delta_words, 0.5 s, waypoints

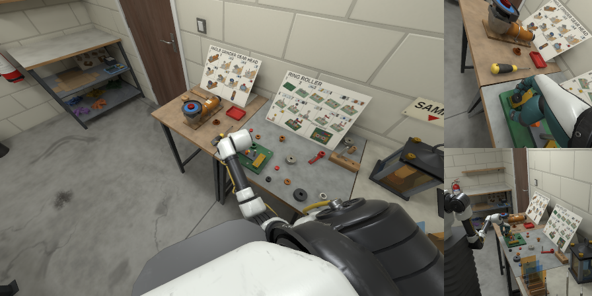R 48 646 494, -1 100 1, -8 -1 100, 40, tips 15 23 124, 25 76 126, 7 80 127, -10 40 66, -21 39 59. Base. Head -22 52. Camera 701, 0 79 61, 100 0 0

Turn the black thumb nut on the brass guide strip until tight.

R left 17 down 2 away 12 tipnear 1 close 9t500499500i498492499m499489498r500501500l501500499 B500500499 E502500
